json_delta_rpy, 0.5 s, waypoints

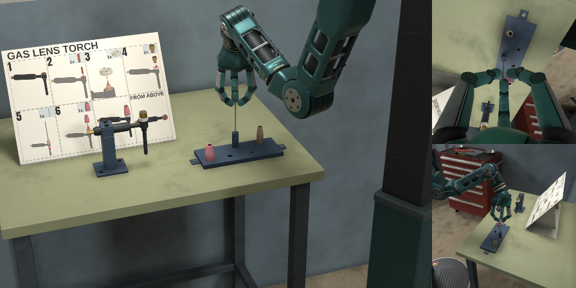R 489 -97 1009, 0 0 -100, -73 69 0, 12, tips 0 -15 152, 12 7 151, -12 7 152. Base. Camera -671 1143 1771, 62 -63 -46, -72 -70 -2

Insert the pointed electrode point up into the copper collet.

{"arm": {"position": {"x": 3.6, "y": -0.6, "z": 0.0}, "grip": 0.04, "thumb": {"thumb_x": 0.0, "thumb_y": 4.1, "thumb_z": 0.3}, "index": {"index_x": -3.0, "index_y": -1.6, "index_z": 0.8}, "middle": {"middle_x": 2.1, "middle_y": -1.5, "middle_z": 0.4}}}
